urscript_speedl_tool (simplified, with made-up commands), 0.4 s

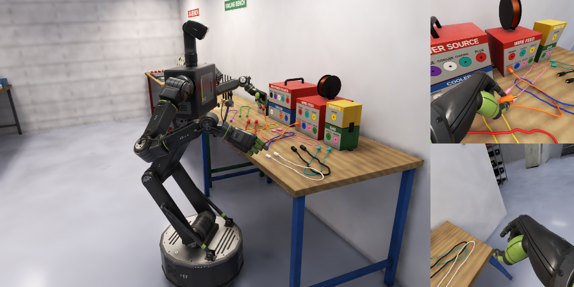R 155 436 1139, 64 61 47, 58 1 -81, 19, tips 15 23 124, 15 71 125, 6 43 74, -10 40 66, -22 39 59. L 292 495 2019, 9 82 -56, -99 0 -15, 4, tips 16 -32 124, 16 -57 125, 7 -45 63, -10 -43 56, -22 -42 51. Base. Camera 1457, -2 34 94, 100 5 0

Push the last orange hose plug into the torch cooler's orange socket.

right: speedl(in_tool([0.000, -0.001, -0.001, 0.00, 0.00, 0.00]), a=5)
right: rq_move(205)
right: set_thumb([0.000, 0.000, 0.000])
right: set_index([0.000, 0.000, 0.000])
right: set_middle([0.000, 0.000, 0.000])
right: set_ring([0.000, 0.000, 0.000])
right: set_little([0.000, 0.000, 0.000])
left: speedl(in_tool([-0.116, -0.057, -0.055, 0.75, -0.03, -1.10]), a=5)
left: rq_move(255)
left: set_thumb([-0.005, 0.013, 0.007])
left: set_index([-0.004, -0.009, 0.007])
left: set_middle([0.000, 0.000, 0.000])
left: set_ring([-0.002, -0.002, -0.002])
left: set_little([-0.001, 0.000, -0.003])
set_base([0.000, 0.000, 0.000])
